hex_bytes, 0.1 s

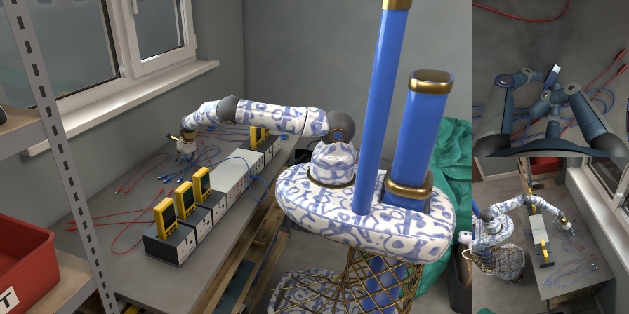R -269 726 1376, -23 86 45, 77 -12 63, 23, tips 0 -22 143, -18 -10 95, -5 16 147. Base. Camera 1501, -2 47 88, 100 4 0

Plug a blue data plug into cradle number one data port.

800800800800800800E59800800800800800800800800800800800800
